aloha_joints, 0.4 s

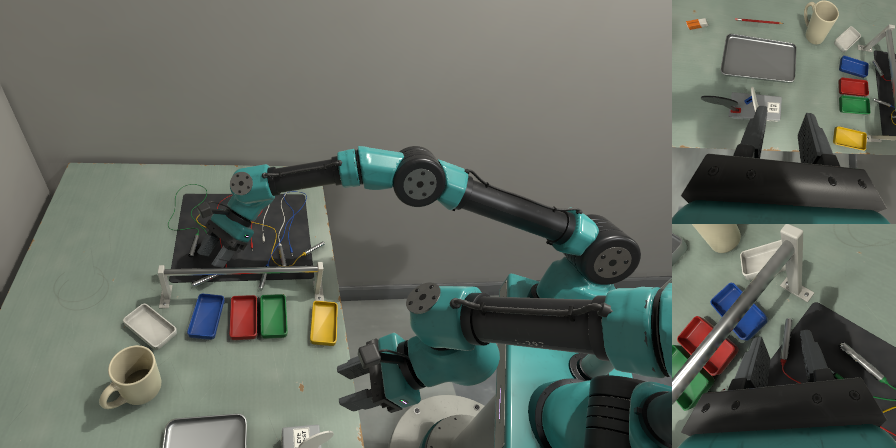R joints -12 75 37 29 48 105, 876 45 69, 29 70 -66, 93 -38 0, 40. L joints -2 7 130 76 -30 105, 482 320 236, 69 25 -68, 34 -94 0, 40. Camera 496 637 896, 12 -70 -71, -95 -28 12
[-0.032, 0.124, 2.265, 1.335, -0.528, 1.824, 0.43, -0.214, 1.312, 0.650, 0.504, 0.838, 1.835, 0.43]

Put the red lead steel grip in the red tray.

[-0.032, 0.124, 2.265, 1.334, -0.527, 1.824, 0.43, -0.217, 1.336, 0.614, 0.502, 0.852, 1.839, 0.30]
